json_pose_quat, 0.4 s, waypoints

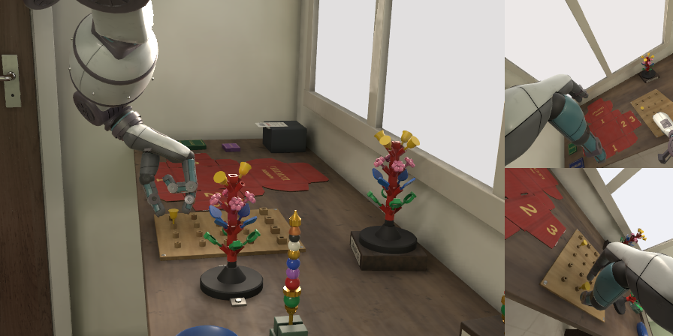R 616 0 47, 5 -34 -94, 99 -10 9, 16, tips 22 32 153, 23 83 155, 9 55 93. L 611 251 537, 0 0 -100, -100 0 0, 119, tips 22 14 152, 30 -130 154, 6 -130 154. Camera 481 -1182 463, 23 93 -27, 97 -24 2
{"right": {"position": [0.616, 0.000, 0.047], "rotation": [0.147, 0.737, 0.653, -0.098], "gripper": 0.016, "thumb": [0.022, 0.032, 0.153], "index": [0.023, 0.083, 0.155], "middle": [0.009, 0.055, 0.093]}, "left": {"position": [0.611, 0.251, 0.537], "rotation": [0.001, 0.707, -0.707, 0.001], "gripper": 0.119, "thumb": [0.022, 0.014, 0.152], "index": [0.030, -0.130, 0.154], "middle": [0.006, -0.130, 0.154]}}

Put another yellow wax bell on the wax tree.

{"right": {"gripper": 0.008, "thumb": [0.022, 0.037, 0.153], "index": [0.024, 0.076, 0.155]}, "left": {"rotation": [0.000, 0.707, -0.707, 0.000]}}
